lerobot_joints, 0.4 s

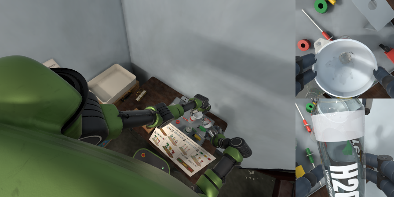R joints 20 -7 107 29 -100 1, 508 -263 243, 71 18 -68, 66 -51 56, 49, tips 0 -33 145, 12 32 146, -12 32 146. L joints -32 39 37 25 -43 138, 624 -147 186, 1 2 -100, 50 -86 -1, 78, tips 0 49 146, 12 -47 147, -12 -47 147. Torso joints 803. Base. Camera 94 32 1043, 45 26 -86, 50 -87 0
{"right_j1.pos": 20.5, "right_j2.pos": -7.5, "right_j3.pos": 106.5, "right_j4.pos": 29.1, "right_j5.pos": -100.4, "right_j6.pos": 0.6, "right_grip.pos": 38, "right_thumb_x.pos": 0.0, "right_thumb_y.pos": -33.4, "right_thumb_z.pos": 144.8, "right_index_x.pos": 11.5, "right_index_y.pos": 32.2, "right_index_z.pos": 146.1, "right_middle_x.pos": -11.5, "right_middle_y.pos": 32.3, "right_middle_z.pos": 146.3, "left_j1.pos": -31.6, "left_j2.pos": 39.1, "left_j3.pos": 37.5, "left_j4.pos": 24.9, "left_j5.pos": -42.8, "left_j6.pos": 138.0, "left_grip.pos": 62, "left_thumb_x.pos": 0.0, "left_thumb_y.pos": 48.9, "left_thumb_z.pos": 145.5, "left_index_x.pos": 11.5, "left_index_y.pos": -46.6, "left_index_z.pos": 146.8, "left_middle_x.pos": -11.5, "left_middle_y.pos": -46.6, "left_middle_z.pos": 146.9, "t1.pos": 802.8, "forward.pos": 0.0, "left.pos": 0.0, "turn_left.pos": 0.0}

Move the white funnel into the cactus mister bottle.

{"right_j1.pos": 20.4, "right_j2.pos": -7.5, "right_j3.pos": 106.7, "right_j4.pos": 28.9, "right_j5.pos": -100.5, "right_j6.pos": 0.7, "right_grip.pos": 27, "right_thumb_x.pos": 0.0, "right_thumb_y.pos": -3.7, "right_thumb_z.pos": 134.9, "right_index_x.pos": 11.5, "right_index_y.pos": 10.9, "right_index_z.pos": 140.1, "right_middle_x.pos": -11.5, "right_middle_y.pos": 9.2, "right_middle_z.pos": 140.2, "left_j1.pos": -31.6, "left_j2.pos": 39.0, "left_j3.pos": 37.6, "left_j4.pos": 24.9, "left_j5.pos": -42.8, "left_j6.pos": 138.1, "left_grip.pos": 61, "left_thumb_x.pos": 0.0, "left_thumb_y.pos": 49.9, "left_thumb_z.pos": 145.5, "left_index_x.pos": 11.5, "left_index_y.pos": -47.7, "left_index_z.pos": 146.8, "left_middle_x.pos": -11.5, "left_middle_y.pos": -47.6, "left_middle_z.pos": 146.9, "t1.pos": 802.9, "forward.pos": 0.0, "left.pos": 0.0, "turn_left.pos": 0.0}
